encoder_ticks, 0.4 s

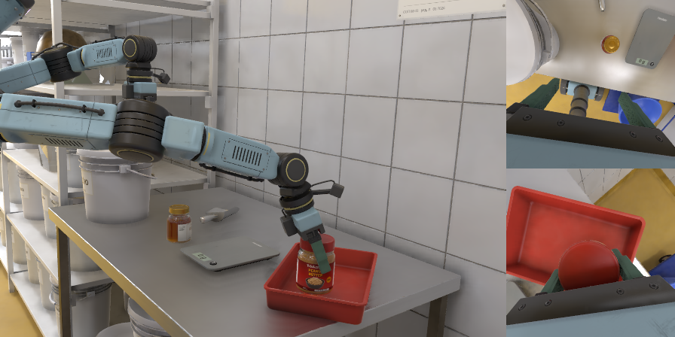R joints 90 46 -117 41 -77 52 -159, 614 -560 96, 34 -17 -93, -44 -90 0, 76. L joints 109 10 -90 77 108 -97 69, 458 -2 324, 0 0 -100, 0 -100 0, 110. Torso joints 292. Camera -82 -1259 466, 59 79 -18, 81 -59 4
3072,2573,718,2509,1169,2637,242,76,3292,2158,1022,2928,3277,944,2833,110,292

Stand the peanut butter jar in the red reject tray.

3029,2557,727,2483,1175,2604,238,101,3292,2157,1022,2928,3278,944,2832,110,292
